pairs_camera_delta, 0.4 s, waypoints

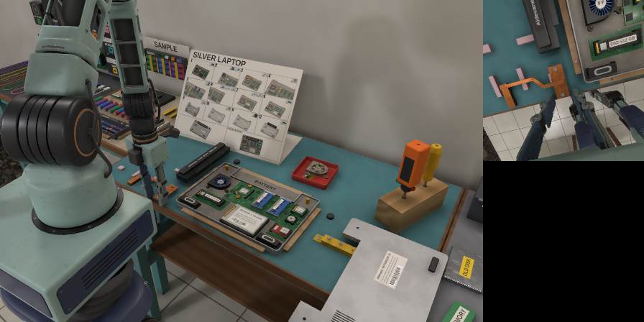R -238 91 1081, 1 82 57, 81 32 -49, 42. Base. Camera 709, -2 -83 -56

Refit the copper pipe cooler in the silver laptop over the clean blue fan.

position x=+0 y=+0 z=+0 rotation rx=-0.4 ry=-0.1 rz=+0.3 grip=-40 | base forward=+0 left=+0 turn_left=+0.0
